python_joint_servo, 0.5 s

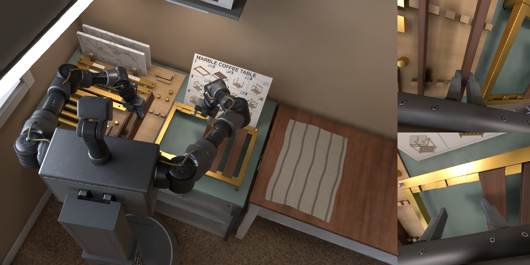R joints 80 31 -113 67 -52 9 -39, 602 -282 130, 4 19 -98, -19 -96 -20, 66. L joints 79 7 -112 69 -52 8 -37, 551 29 134, -5 -26 -96, -19 -94 27, 11. Torso joints 869. Base. Camera -461 -336 1849, 49 3 -87, 16 -99 5
right.servo_j([1.393, 0.535, -1.968, 1.176, -0.906, 0.164, -0.679])
right.gripper.move(0.066)
left.servo_j([1.380, 0.116, -1.952, 1.199, -0.913, 0.132, -0.648])
left.gripper.move(0.011)
torso.move(0.869)
base.move(0.000, 0.000, 0.000)

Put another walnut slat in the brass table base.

right.servo_j([1.321, 0.570, -1.787, 1.303, -0.670, 0.255, -0.596])
left.servo_j([1.291, 0.212, -1.806, 1.257, -0.728, 0.261, -0.701])
left.gripper.move(0.000)
